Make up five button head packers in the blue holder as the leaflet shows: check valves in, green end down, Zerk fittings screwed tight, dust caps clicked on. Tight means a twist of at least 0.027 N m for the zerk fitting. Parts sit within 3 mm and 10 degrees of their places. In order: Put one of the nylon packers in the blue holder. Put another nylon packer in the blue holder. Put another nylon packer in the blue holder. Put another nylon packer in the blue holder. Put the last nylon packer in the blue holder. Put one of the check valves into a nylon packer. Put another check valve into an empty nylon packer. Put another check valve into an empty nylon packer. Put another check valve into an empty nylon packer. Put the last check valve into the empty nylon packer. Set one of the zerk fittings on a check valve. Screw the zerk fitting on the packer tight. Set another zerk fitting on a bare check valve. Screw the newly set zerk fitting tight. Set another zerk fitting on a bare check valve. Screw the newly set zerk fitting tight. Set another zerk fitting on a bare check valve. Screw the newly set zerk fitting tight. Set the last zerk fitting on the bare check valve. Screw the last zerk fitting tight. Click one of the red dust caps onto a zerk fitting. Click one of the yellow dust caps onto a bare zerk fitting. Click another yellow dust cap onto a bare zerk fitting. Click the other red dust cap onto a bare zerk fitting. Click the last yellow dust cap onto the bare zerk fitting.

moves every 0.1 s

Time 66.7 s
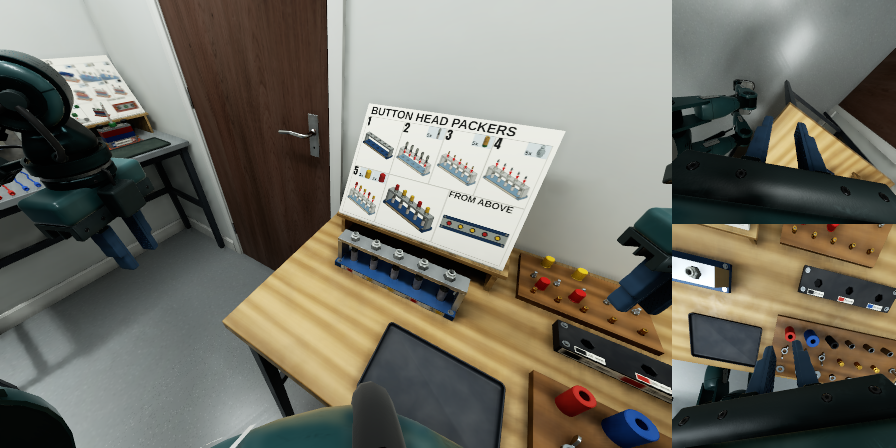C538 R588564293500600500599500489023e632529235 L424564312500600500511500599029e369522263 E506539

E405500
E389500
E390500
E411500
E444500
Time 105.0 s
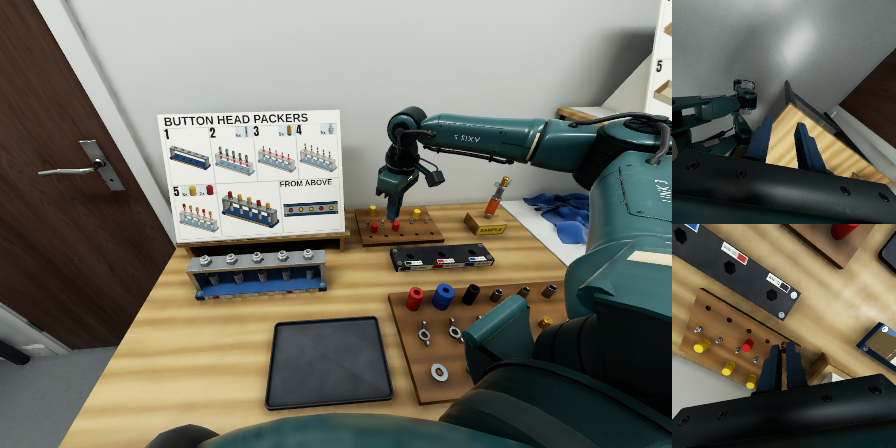C538 R530587367500600501435500424008e592530322 L389564252500600500450500587029e373522180 E470539

R447487475
R446494474e469487517
R445500474500500500500e466489517
R447502475e464493516
R448503475e460495515
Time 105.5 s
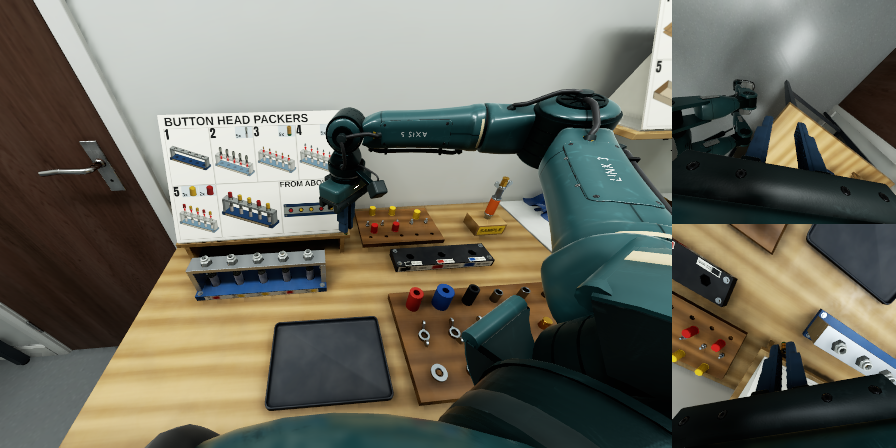C538 R501586353500600500435500424008e575524331 L389564252500600500450500587029e373522180 E470539

R451503477e461495512
R457502480e463495509
R468501484
R478501489
R488501495
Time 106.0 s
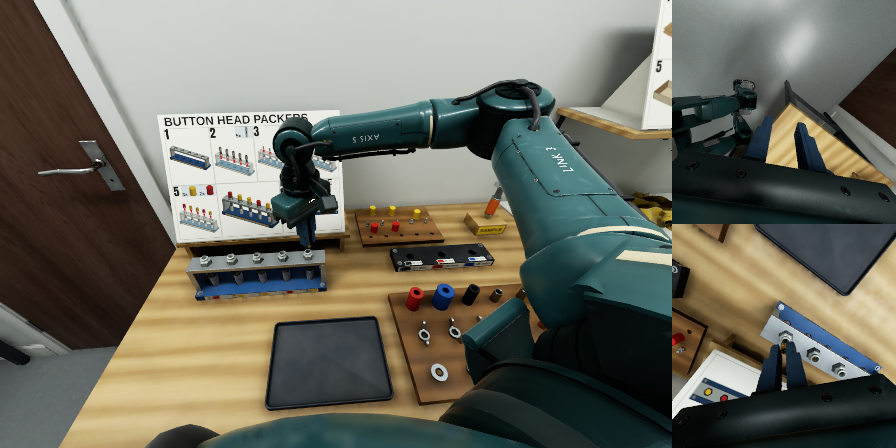C538 R482587344500600500435500424008e557522336 L389564252500600500450500587029e373522180 E470539

hold
hold
hold
hold
R500505501
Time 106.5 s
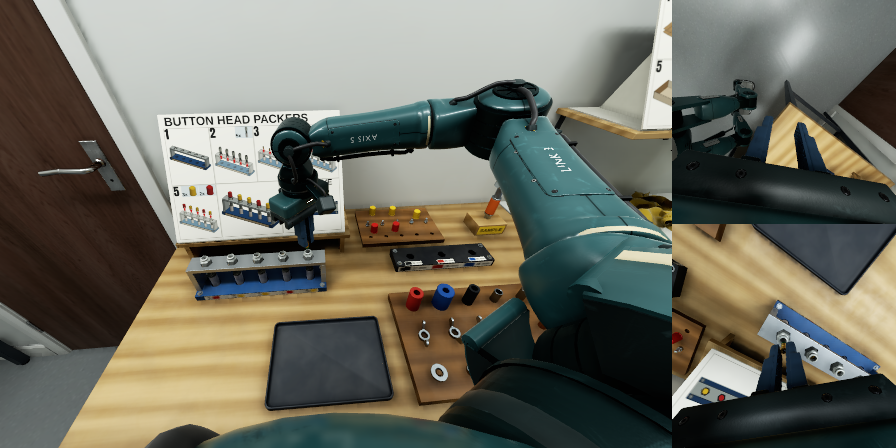C538 R482587344500600500435500424008e556522336 L389564252500600500450500587029e373522180 E470539

R501509502
R501511502
R500510501
R499509500
R500508500501500500500
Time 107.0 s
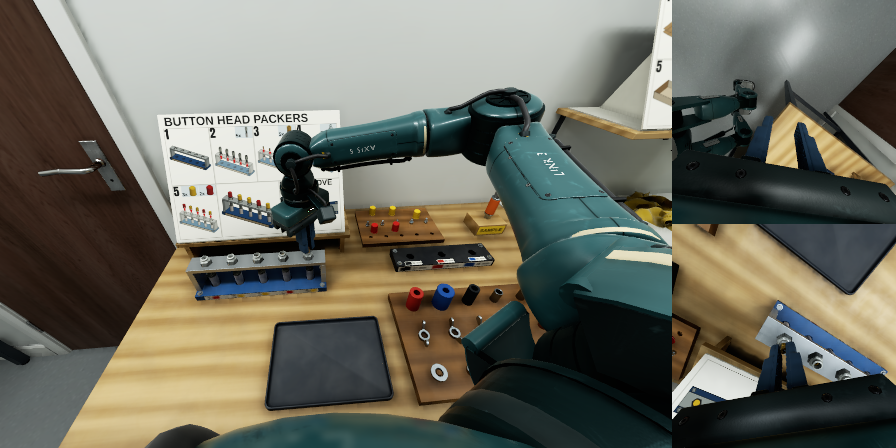C538 R482592345500600500435500424008e556525336 L389564252500600500450500587029e373522180 E470539

R500505500
hold
hold
hold
R500500500500500500505
hold
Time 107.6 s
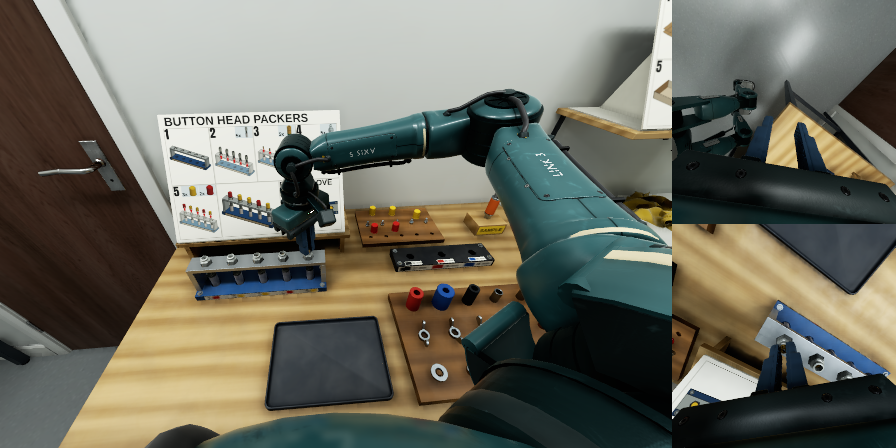C538 R482593345500600500435500424012e556525336 L389564252500600500450500587029e373522180 E470539

hold
hold
R501496500500501500506
R503488500500503500500
R511485503500510500500
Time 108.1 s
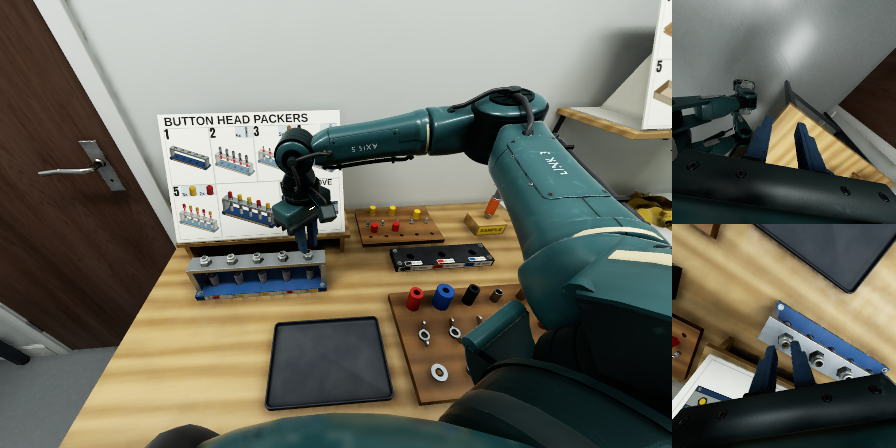C538 R483591345500600500433500426019e557524336 L389564252500600500450500587029e373522180 E470539

R523489507500520500500
R536495511500531501500
R546497515500540501500
R550502519500545500500e542503486
R552511523500549500500e538506485
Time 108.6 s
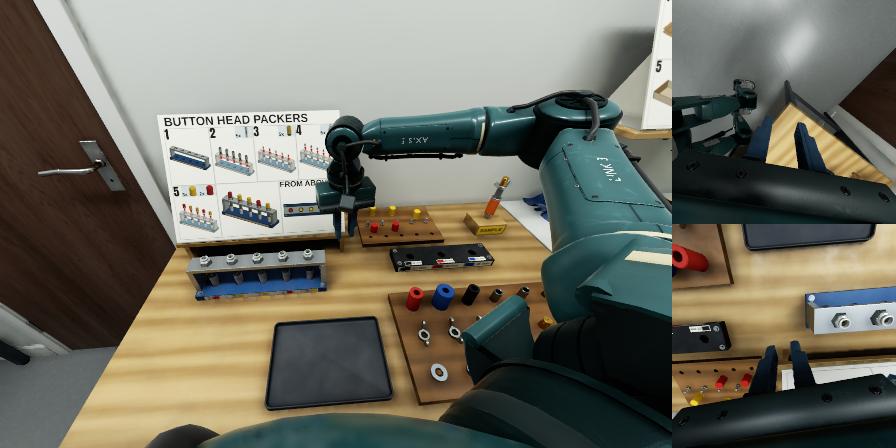C538 R505589353500600500401500487019e575525331 L389564252500600500450500587029e373522180 E470539

R550517527500550500500e532509486
R547520531500549500500
R537520538501549500500
R524517546501550499500
R509513552501549499500
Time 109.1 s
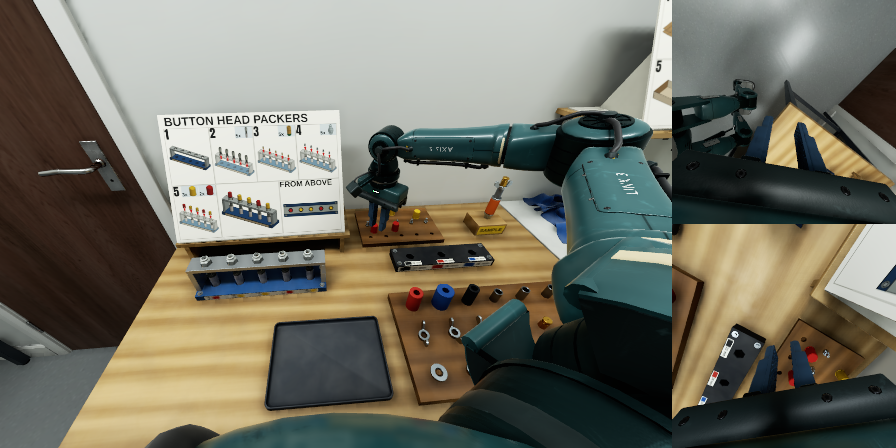C538 R525598374500600500433500574019e584530327 L389564252500600500450500587029e373522180 E470539

R497509554501547500500
R493507549501541500500e461502517
R492509539502533500500e463504515
R493512527502524500500e472507510
R496516514501514500500e483507505
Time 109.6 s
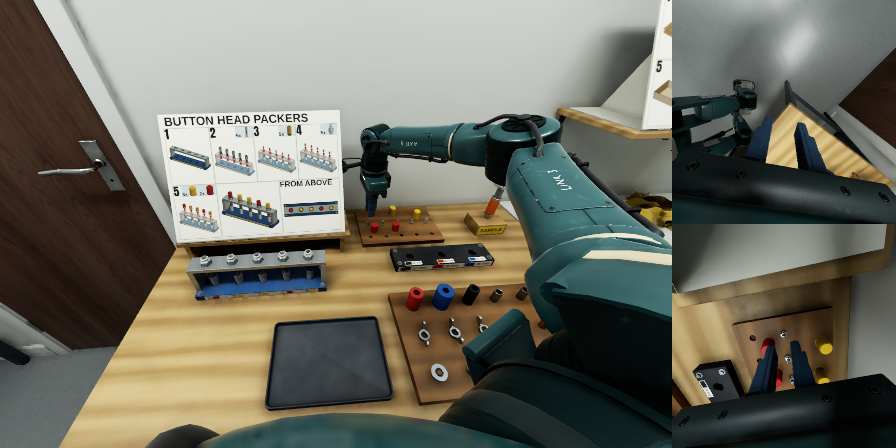C538 R523605395500600499490500600019e566532335 L389564252500600500450500587029e373522180 E470539

R498513505501506500500e492505503
hold
R499501500
hold
hold
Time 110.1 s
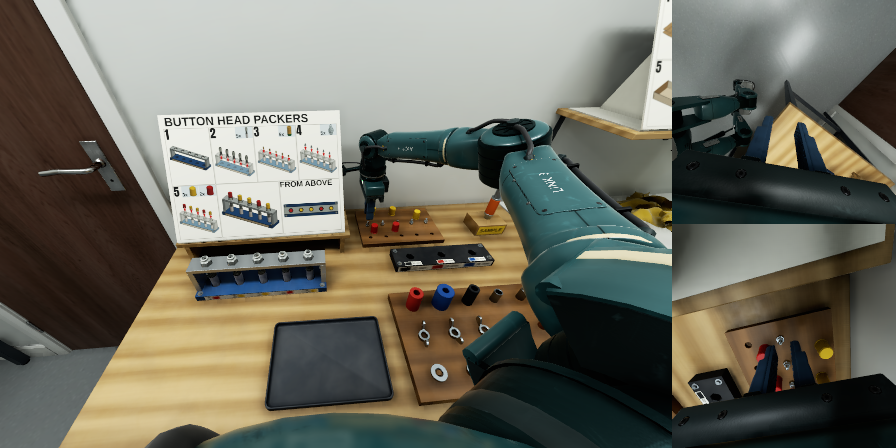C538 R522608395500600500493500600019e565534335 L389564252500600500450500587029e373522180 E470539

R499506498
R499512496
R499515497
R499514498
R499512499
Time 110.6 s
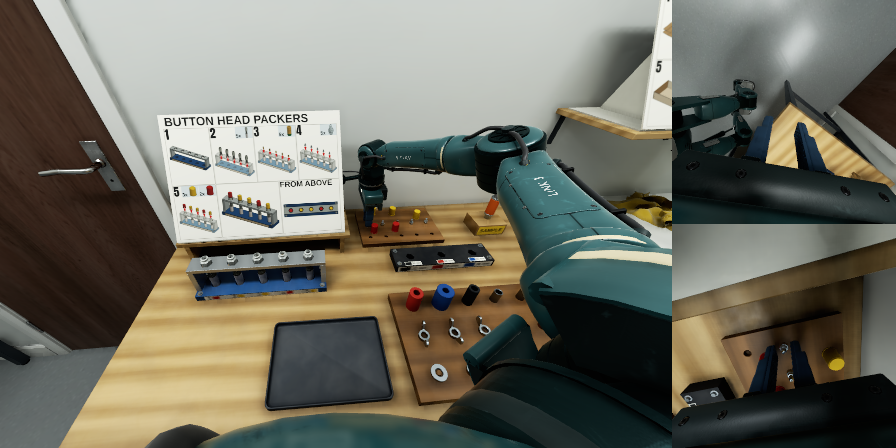C538 R522614394500600500493500600019e564536336 L389564252500600500450500587029e373522180 E470539

R500511500
R500507500
R500502500
R500500500500500500488
hold
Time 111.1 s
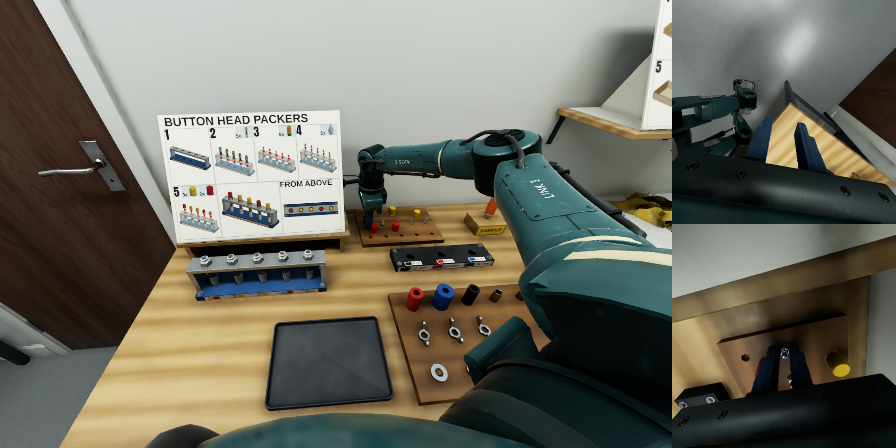C538 R522616394500600500493500600011e564538336 L389564252500600500450500587029e373522180 E470539

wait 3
R500500500500500500496
hold
hold
R500491500500496500500
R500481499500490500500
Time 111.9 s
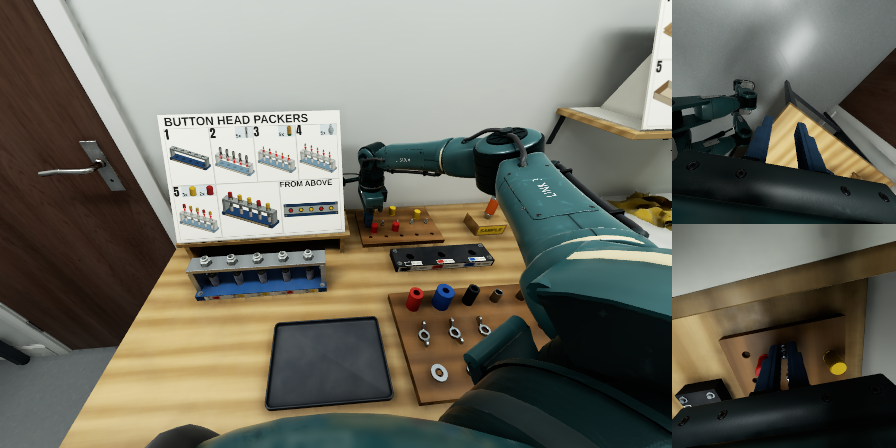C538 R522614394500600500488500599010e564537336 L389564252500600500450500587029e373522180 E470539

R500473493499481500500
R501470485499471499500
R503478472499459499500
R504489460498450500500
R504494455498445500500
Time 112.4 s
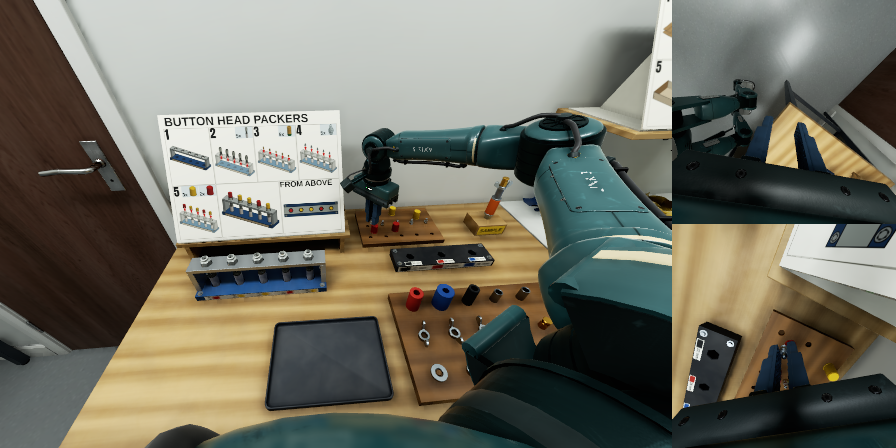C538 R523602380500600500425500566010e576531331 L389564252500600500450500587029e373522180 E470539

R504494454498445500500
R503494454498445500500e526496485
R500493456498444500500
R490490462498445500500
R480488468498446500500
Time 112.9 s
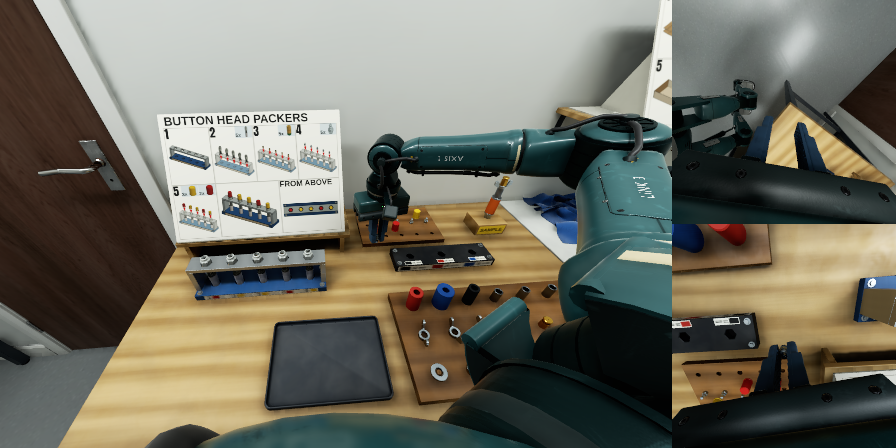C538 R521597357500600500406500467010e588530324 L389564252500600500450500587029e373522180 E470539

R470486474499444500500
R464485479499444499500e476490513
R460484483499444499500e469487515
R459485486499445500500e467489514
R457488488499444500500e466492513
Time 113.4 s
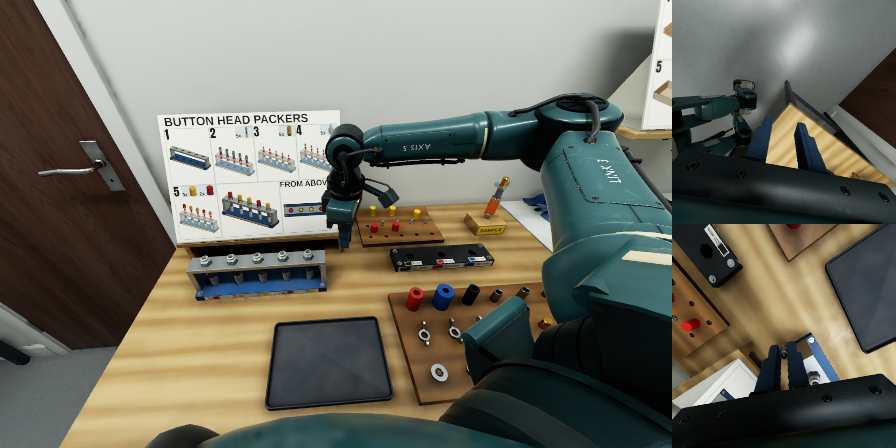C538 R501589347501600500483500401010e576525331 L389564252500600500450500587029e373522180 E470539

R456491490499445500500e462493512
R455494491499446500500
R455496493499445500500
R454497494499444500500
R454497494499444500500
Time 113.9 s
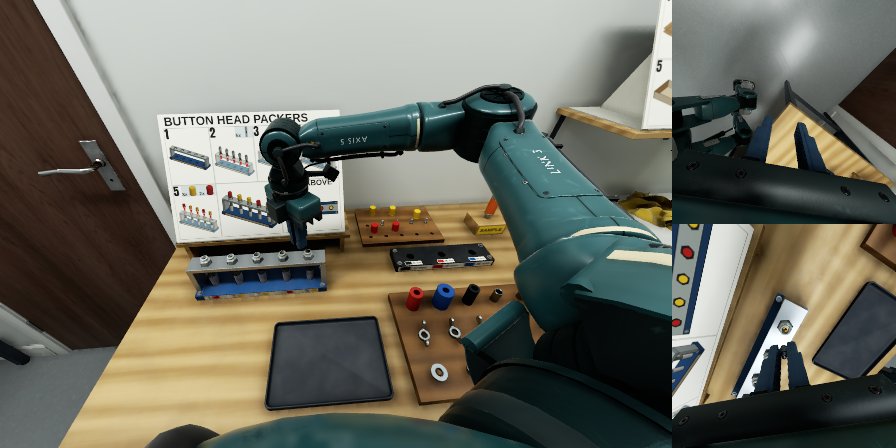C538 R478586343501600499570499428010e553524336 L389564252500600500450500587029e373522180 E470539

R454499495500444500500e456500501
R453500496500443500500
R454501497500444500500
R453502498500444499500
R452502499500445499500
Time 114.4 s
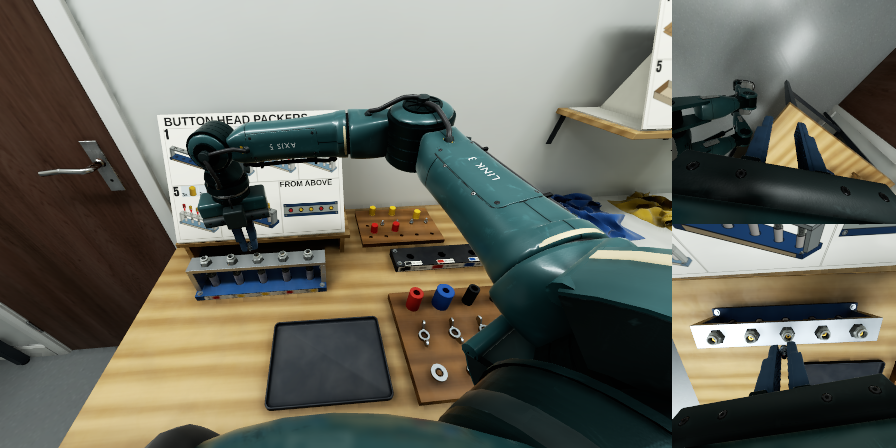C538 R450587340501600500593499536010e527526335 L389564252500600500450500587029e373522180 E470539

R451502499500448500500
R453502500500456500500
R456501500500466500500
R467501500501477500500
R477501501501485500500
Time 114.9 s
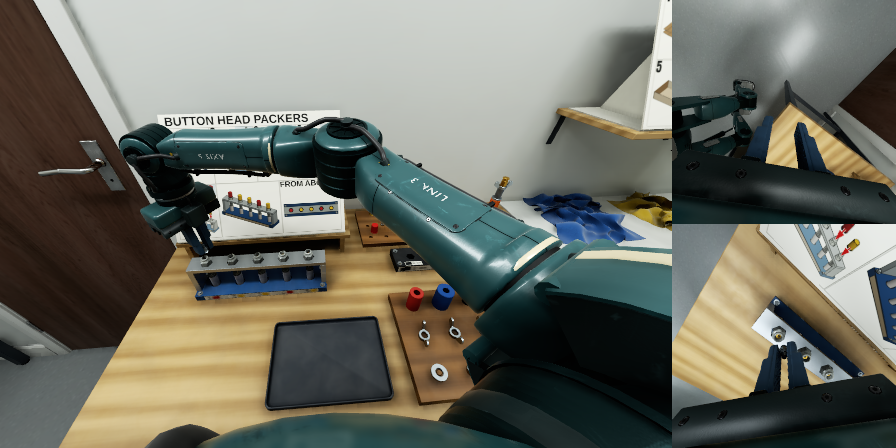C538 R428588340501600500551500586010e503531325 L389564252500600500450500587029e373522180 E470539

R489500501
hold
hold
hold
hold
hold
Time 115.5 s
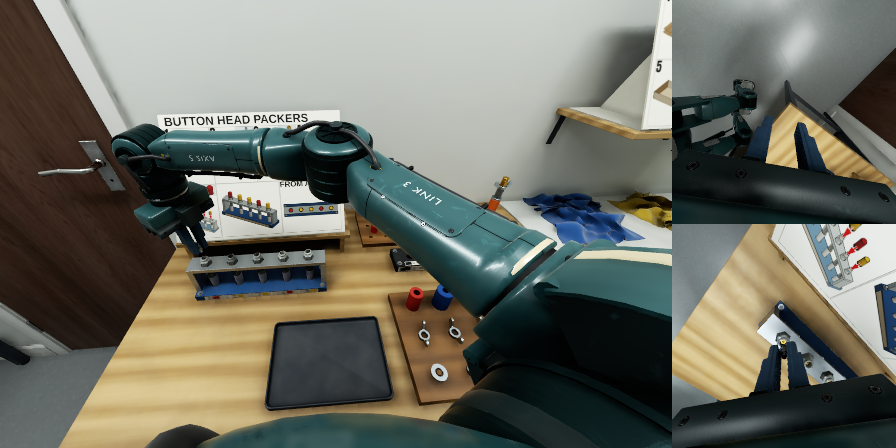C538 R426588340500600500549500587010e499531323 L389564252500600500450500587029e373522180 E470539

R500506500500499500500
R500511499
R500512499
R501509500
R501505500
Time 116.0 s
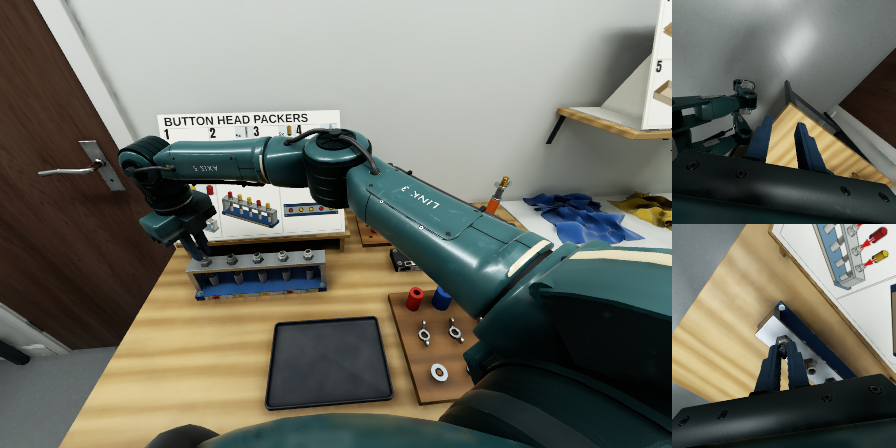C538 R426593339500600500548500588010e500533324 L389564252500600500450500587029e373522180 E470539

R500502500
hold
hold
R500501500500511501500
R500501500501530501500
R500501500501542501500
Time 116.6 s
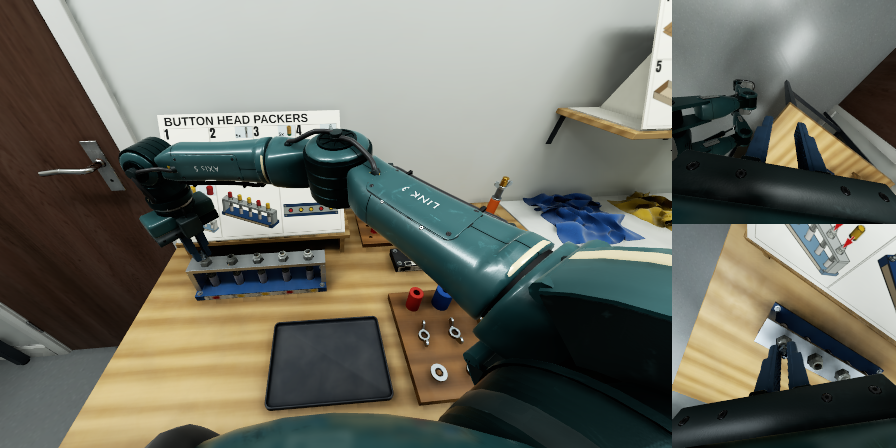C538 R426593339500600500572500570010e500534324 L389564252500600500450500587029e373522180 E470539

R500501500501546501500
R500501500501546501500
R500501500501547502500
R500501501500546502500
R500501501500547502500
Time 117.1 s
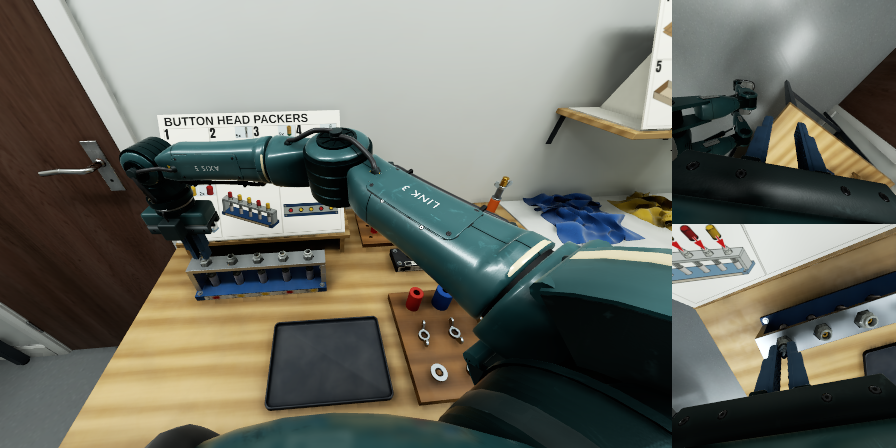C538 R426593340500600500599500489010e500533324 L389564252500600500450500587029e373522180 E470539

R499501500501546501500
R499501500501546501500
R499501500501547502500
R500501500501547502500
R500500500501547502500
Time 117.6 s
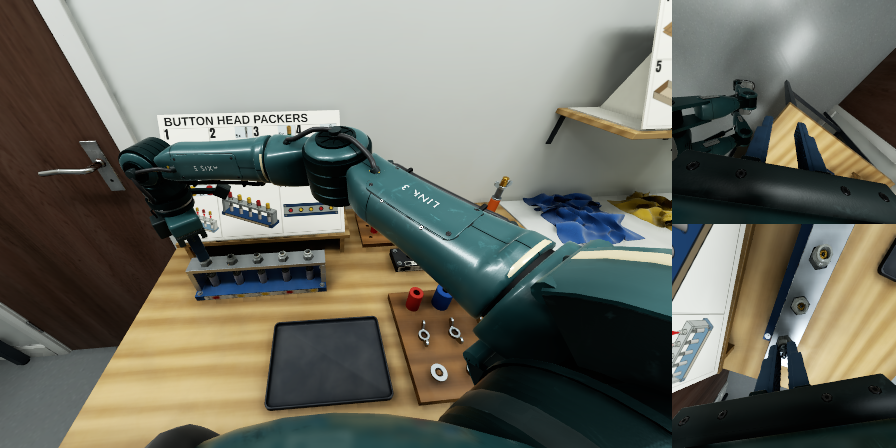C538 R426593339500600500554500416010e500533324 L389564252500600500450500587029e373522180 E470539

R499500500501547501500
R499500501500547501500
R499500501501547502500
R499500500501547502500
R499501501501547502500
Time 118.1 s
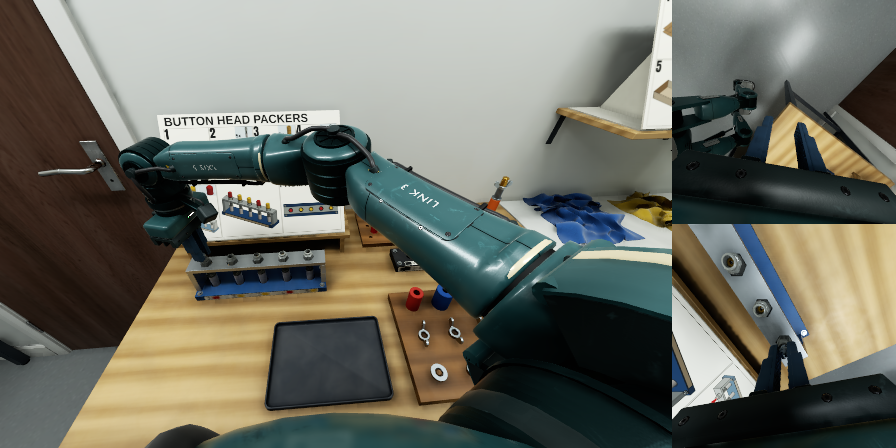C538 R426593339500600499469500405010e499532323 L389564252500600500450500587029e373522180 E470539

R499500501501547502500
R500500501501546501500
R500500501501547501500
R499501501501547501500
R499501501501546502500
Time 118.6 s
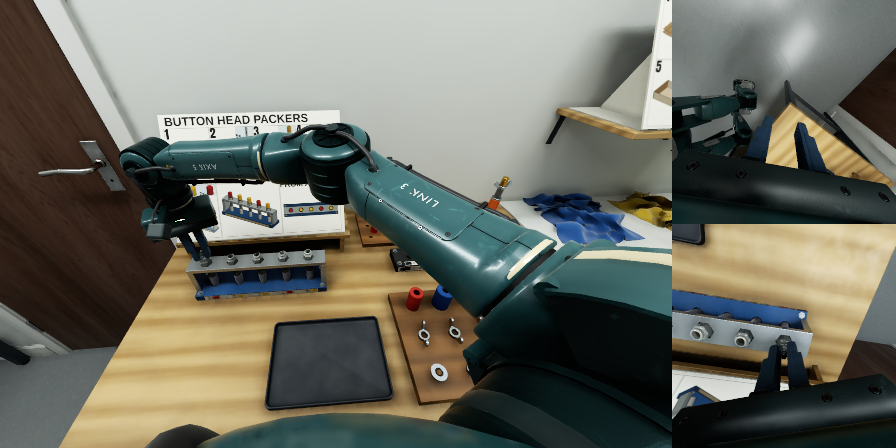C538 R426593339500600499407500464010e499532323 L389564252500600500450500587029e373522180 E470539

R500501501502546502500
R500500501501546501500
R500501501501547501500
R500501501501547501500
R500501501501547501500
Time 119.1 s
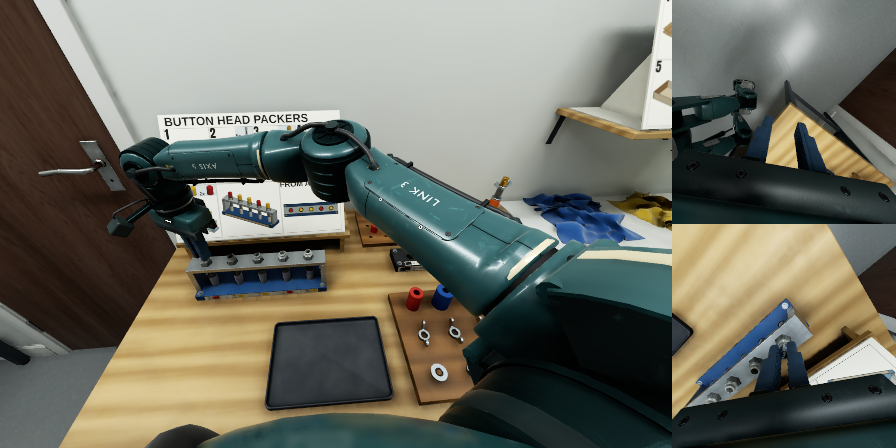C538 R426593339500600500413500550010e499531323 L389564252500600500450500587029e373522180 E470539

R500500501501547501500
R500500501501546502500
R500501501501546502500
R500501501501547502500
R500500501501540501500
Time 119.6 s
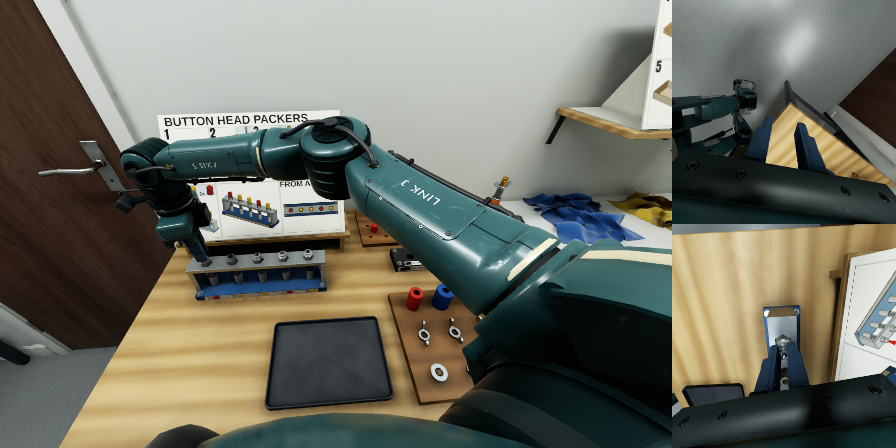C538 R426593339500600500483500598010e499530323 L389564252500600500450500587029e373522180 E470539

R500500501500521500500
R500500500500506500500
hold
hold
R500500500500500500514
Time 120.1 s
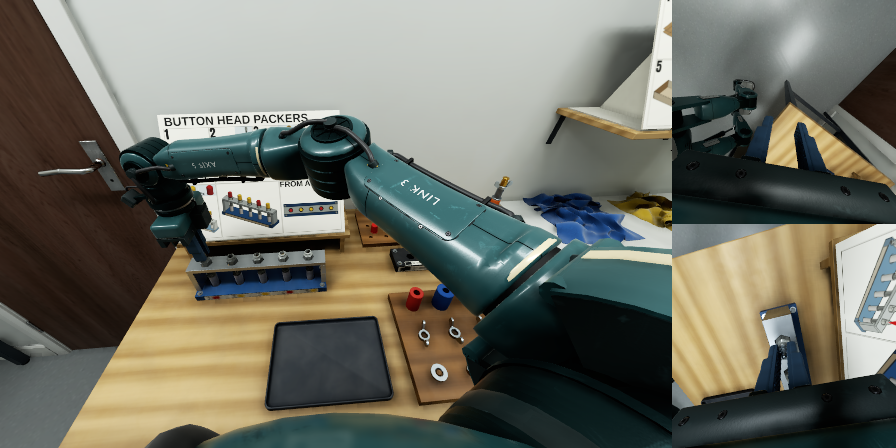C538 R426593339500600500494500600010e499529323 L389564252500600500450500587029e373522180 E470539

R500500500500500500506
hold
hold
R499501500500491500500
R499501500500468499500
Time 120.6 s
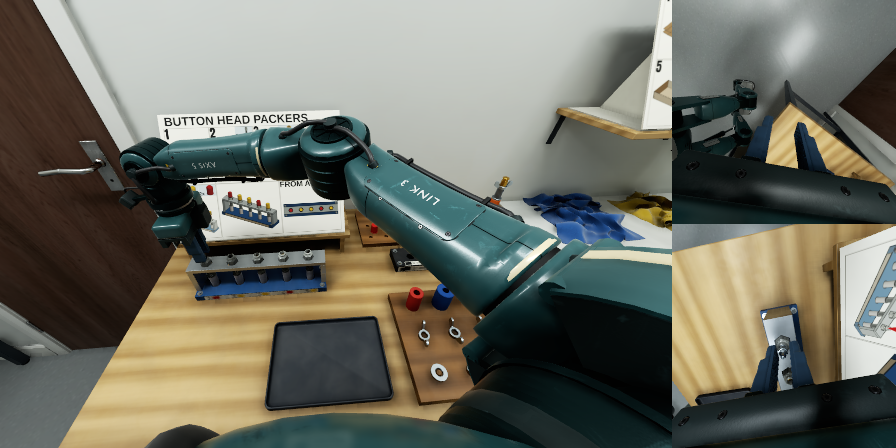C538 R426594340500600500482500598016e499530323 L389564252500600500450500587029e373522180 E470539

R500500500499450499500
R500500500499444499500
R500500500500443498500
R500500500500442498500
R500500500499443498500
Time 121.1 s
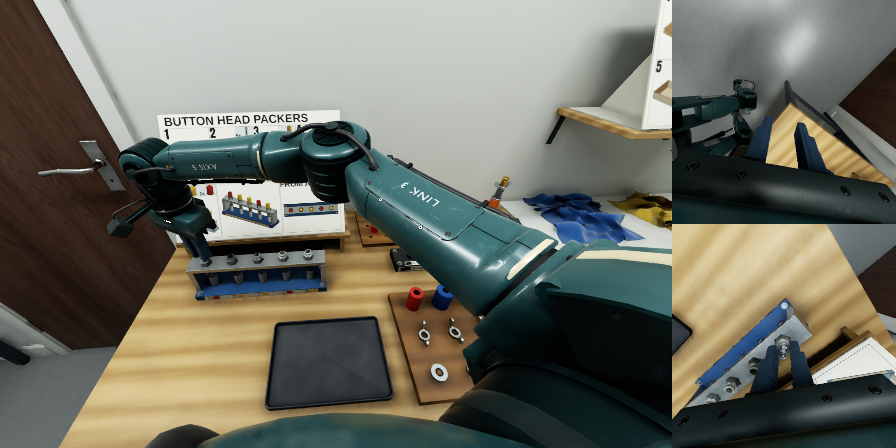C538 R426593340500600500405500531016e499531323 L389564252500600500450500587029e373522180 E470539

R500500500499443498500
R500500499499442499500
R500500500499442499500
R500500501499443499500
R500500500499443498500
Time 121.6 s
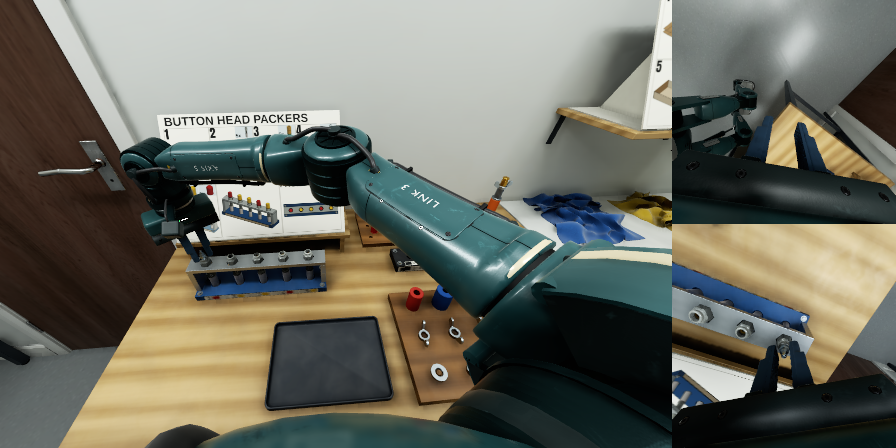C538 R426593340500600500428500430016e500532323 L389564252500600500450500587029e373522180 E470539

R500500500500443498500
R499500499499443499500
R500500500499442499500
R501501500499443498500
R500501500499442498500
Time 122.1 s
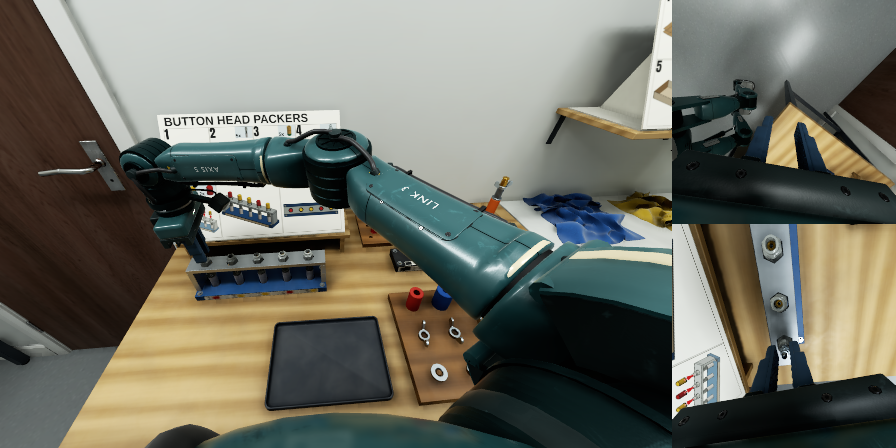C538 R426594339500600500529500404016e500533324 L389564252500600500450500587029e373522180 E470539

R499500500499442499500
R500500500499443499500
R500500500499443499500
R500500500499442498500
R500500500500443498500
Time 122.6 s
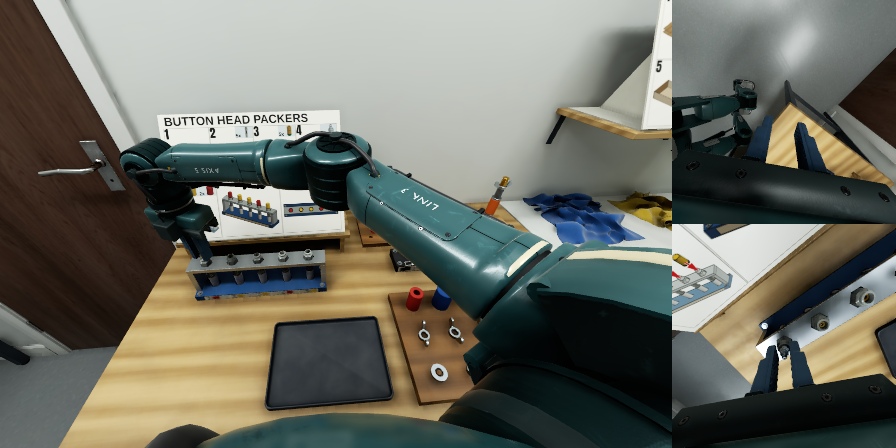C538 R426593340500600500598500481016e500534324 L389564252500600500450500587029e373522180 E470539

R500500499500442499500
R500500500499442499500
R500500500499453498490
R500500500500474499500
hold
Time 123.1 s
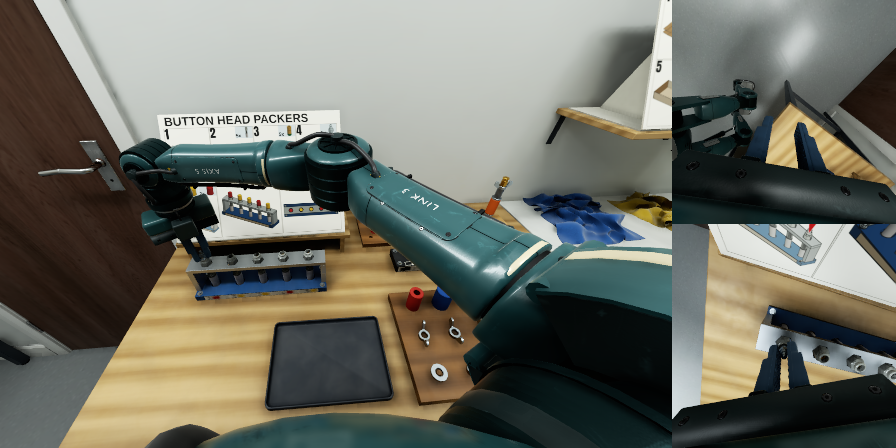C538 R426593339500600500584500555011e500535324 L389564252500600500450500587029e373522180 E470539

R500500500500499500500
hold
hold
R500500500500525501500
R500500500500549501500
R500500500501557501500
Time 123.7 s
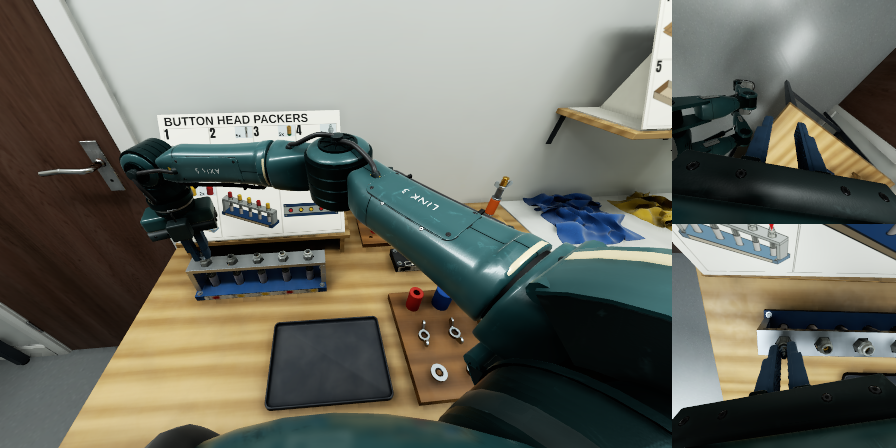C538 R426593339500600500595500532010e500535324 L389564252500600500450500587029e373522180 E470539

R499500500501556502500
R499500500501557502500
R499500500501558502500
R499500500501558502500
R499500500501557502500
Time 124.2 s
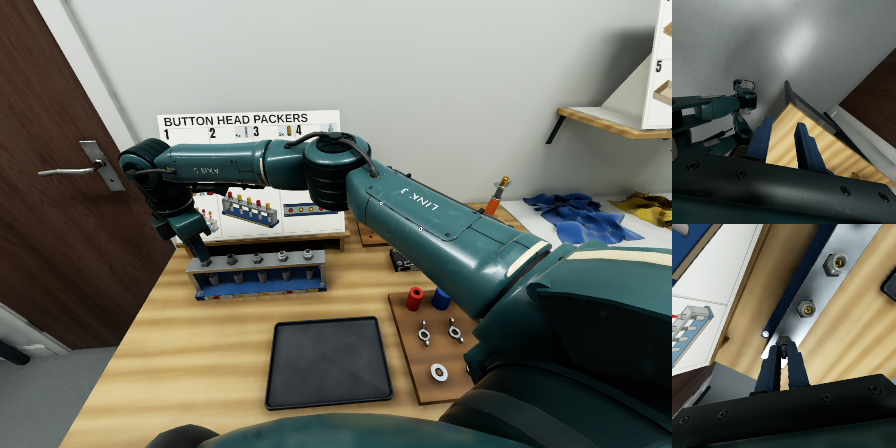C538 R426594339501600500566499425010e499535324 L389564252500600500450500587029e373522180 E470539

R499500500501558502500e501496500
R499500501501557502500
R499500501502557502500
R499500500502558502500
R499500500501558502500
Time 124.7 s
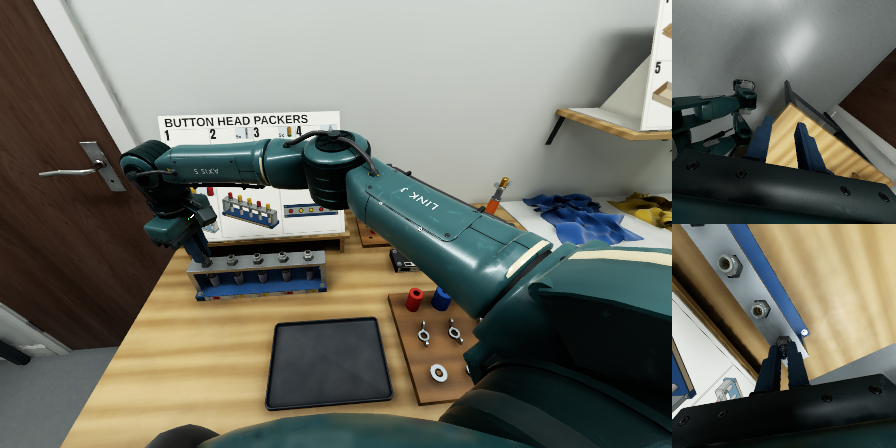C538 R426594339501600500474500403010e499534324 L389565252500600500450500587029e373522180 E470539

R500500501501558502500
R500500501501557502500
R500500501501558502500
R500500501501558502500
R500500501501557501500e499494498
